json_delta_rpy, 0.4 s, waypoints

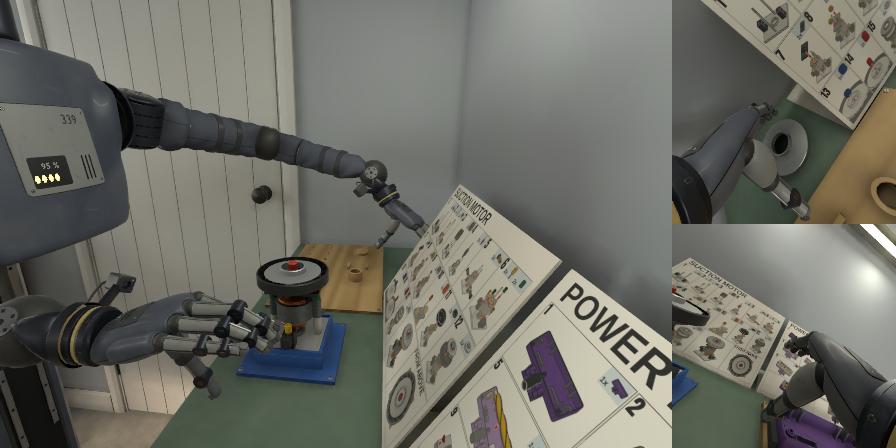R 414 -124 126, 76 11 -64, 65 -3 76, 96, tips 15 -12 123, 21 106 124, 4 106 125, -13 107 122, -28 104 102. L 636 391 61, -1 -1 -100, -89 45 0, 96, tips 15 30 113, 21 -124 113, 4 -124 114, -13 -125 110, -29 -120 89. Base. Camera 561 -421 372, -12 95 -28, 99 12 -1

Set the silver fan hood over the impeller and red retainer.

{"right": {"position": {"x": 0.2, "y": 0.4, "z": 0.2}, "thumb": {"thumb_x": 0.0, "thumb_y": 0.1, "thumb_z": 0.0}, "index": {"index_x": 0.0, "index_y": -0.1, "index_z": 0.0}, "middle": {"middle_x": 0.0, "middle_y": -0.1, "middle_z": 0.0}, "ring": {"ring_x": 0.0, "ring_y": -0.1, "ring_z": 0.0}, "little": {"little_x": 0.0, "little_y": -0.1, "little_z": 0.0}}, "left": {"position": {"x": 47.9, "y": 6.9, "z": -26.6}, "rotation": {"roll": 0.4, "pitch": -0.3, "yaw": 5.2}, "thumb": {"thumb_x": 0.0, "thumb_y": -0.7, "thumb_z": -0.6}, "index": {"index_x": -0.7, "index_y": 0.5, "index_z": 0.0}, "middle": {"middle_x": 0.0, "middle_y": 0.7, "middle_z": 0.4}, "ring": {"ring_x": 0.0, "ring_y": -0.2, "ring_z": -0.1}, "little": {"little_x": 0.0, "little_y": 0.2, "little_z": -0.2}}}
